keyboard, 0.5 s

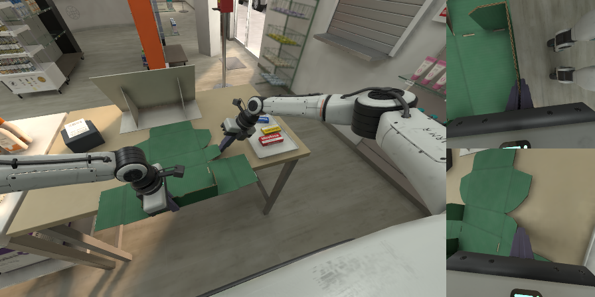R -11 532 476, -50 87 3, 81 46 36, 0. L -163 539 222, 13 99 5, 32 0 -95, 3. Base. Head -17 48. Camera 1356, 0 74 67, 100 0 0

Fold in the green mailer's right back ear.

R> a49 r29 s16 i2 e1 l5 L> f1 x2
